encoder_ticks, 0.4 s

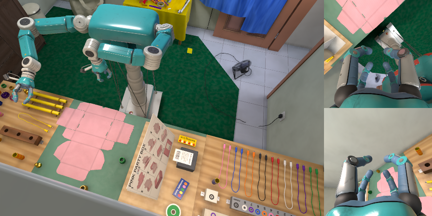R joints 56 87 -55 108 20 -29 -97, 622 -410 378, 97 10 -21, -21 6 -98, 40, tips 0 -27 123, 27 0 123, 0 27 123, -27 0 123. L joints 107 23 -65 84 -73 100 -3, 386 -31 376, 0 0 -100, 0 -100 0, 39, tips 0 26 123, 26 0 123, 0 -26 123, -26 0 123. Torso joints 470. Base. Camera 987 408 1253, -46 -7 -88, -18 98 1
2683,3034,1425,3272,2275,1713,939,40,0,-27,123,27,0,123,0,27,123,-27,0,123,3270,2310,1307,3008,1213,3185,2009,39,0,26,123,26,0,123,0,-26,123,-26,0,123,470,0,0,2048

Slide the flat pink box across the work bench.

2696,2929,1381,3189,1936,1897,818,40,0,-26,123,27,0,123,0,27,123,-27,0,123,3264,2309,1303,3014,1209,3179,2012,39,0,26,123,27,0,123,0,-27,123,-27,0,123,476,0,0,2048
